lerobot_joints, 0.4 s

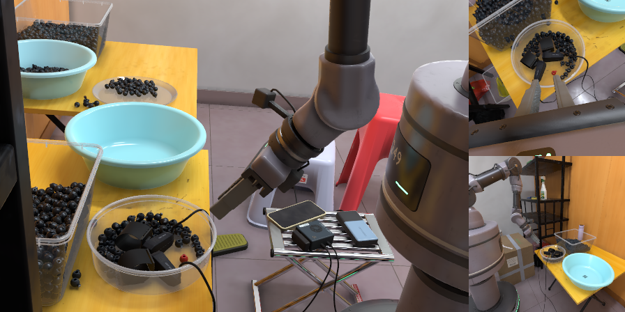R joints -16 56 134 -161 50 -3, 444 24 159, 53 -22 -82, -40 -92 -1, 26. Torso joints 28. Camera 517 729 634, -10 -87 -48, -99 6 10
{"j1.pos": -16.4, "j2.pos": 56.0, "j3.pos": 133.7, "j4.pos": -161.4, "j5.pos": 49.9, "j6.pos": -2.9, "grip.pos": 24, "t1.pos": 28.0}

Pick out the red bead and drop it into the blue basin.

{"j1.pos": -5.9, "j2.pos": 59.2, "j3.pos": 122.1, "j4.pos": -159.2, "j5.pos": 27.5, "j6.pos": -5.3, "grip.pos": 24, "t1.pos": 28.0}
